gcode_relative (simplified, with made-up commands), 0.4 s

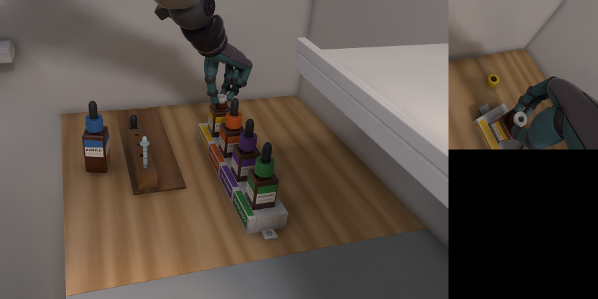R 638 -229 120, 0 2 -100, 99 -13 0, 19, tips 14 29 124, 24 63 125, 6 64 125, -10 43 56, -22 42 51. Base. Camera -84 -709 534, 71 46 -53, 57 -82 7

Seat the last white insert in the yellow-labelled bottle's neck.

G91 G1 X-0.6 Y-0.6 Z8.7 A-0.7 B0.1 C0.0 S30.7
M100 (thumb) -0.2 -4.4 0.2
M100 (index) 0.2 4.1 0.1
M100 (middle) 0.0 3.9 0.0
M100 (ring) 0.5 -1.6 6.9
M100 (little) -0.2 -1.5 4.6
